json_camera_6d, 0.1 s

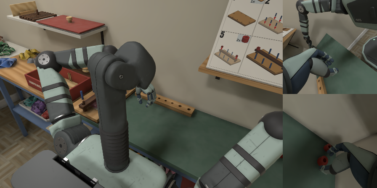R 602 236 813, -2 81 59, 80 -34 49, 44, tips 13 11 105, 20 68 106, 5 67 105, -8 34 56. L 13 38 806, -2 82 57, -84 -32 44, 20, tips 13 -22 105, 17 -56 105, 4 -55 105, -10 -56 102. Base. Camera 694, 2 -81 -58
{"right": {"position": [0.602, 0.236, 0.813], "rotation": [-0.597, -0.482, 0.641, 0.802, -0.344, 0.489], "gripper": 0.044, "thumb": [0.013, 0.011, 0.105], "index": [0.020, 0.068, 0.106], "middle": [0.005, 0.067, 0.105], "ring": [-0.008, 0.034, 0.056]}, "left": {"position": [0.013, 0.038, 0.806], "rotation": [-0.544, 0.475, -0.692, -0.839, -0.324, 0.437], "gripper": 0.020, "thumb": [0.013, -0.022, 0.105], "index": [0.017, -0.056, 0.105], "middle": [0.004, -0.055, 0.105], "ring": [-0.010, -0.056, 0.102]}, "base": [0.000, 0.000, 0.000]}

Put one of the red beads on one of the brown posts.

{"right": {"position": [0.604, 0.236, 0.813], "rotation": [-0.597, -0.482, 0.641, 0.802, -0.345, 0.488], "gripper": 0.044, "thumb": [0.013, 0.011, 0.105], "index": [0.020, 0.067, 0.106], "middle": [0.005, 0.068, 0.105], "ring": [-0.008, 0.034, 0.055]}, "left": {"position": [0.013, 0.038, 0.807], "rotation": [-0.544, 0.475, -0.692, -0.839, -0.323, 0.438], "gripper": 0.020, "thumb": [0.013, -0.022, 0.105], "index": [0.017, -0.056, 0.106], "middle": [0.003, -0.055, 0.105], "ring": [-0.010, -0.056, 0.102]}, "base": [0.000, 0.000, 0.000]}
